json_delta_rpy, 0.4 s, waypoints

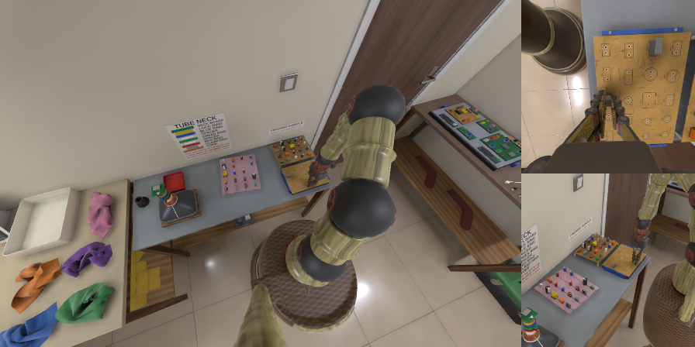R 419 -222 53, 1 1 -100, 99 10 1, 9. Camera 39 174 999, 47 -11 -88, -22 -97 0

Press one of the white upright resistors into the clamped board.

{"arm": {"position": {"x": -4.2, "y": 3.1, "z": -15.6}, "rotation": {"roll": 0.1, "pitch": 0.2, "yaw": 0.0}, "grip": 0.00}}
